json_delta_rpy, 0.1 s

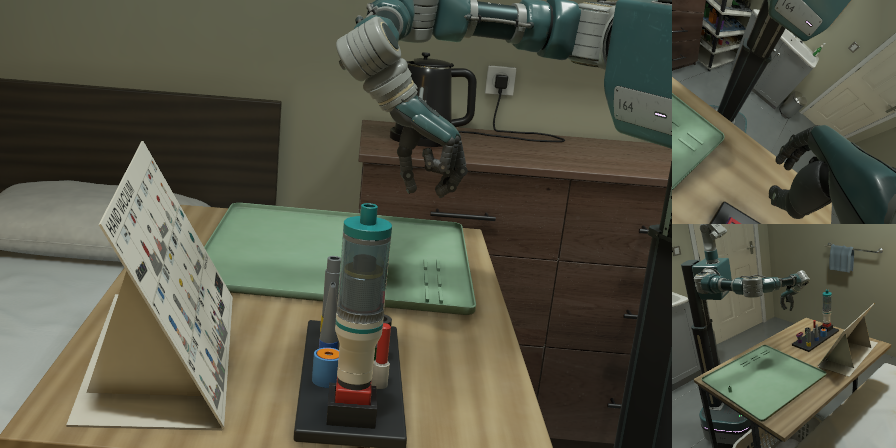R 497 -12 252, 1 0 -100, -88 47 -1, 28, tips 15 25 124, 23 68 125, 6 68 125, -10 40 66, -21 39 60. Base. Camera 1276 1102 615, -47 -83 -31, -88 47 7

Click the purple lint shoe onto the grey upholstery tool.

{}
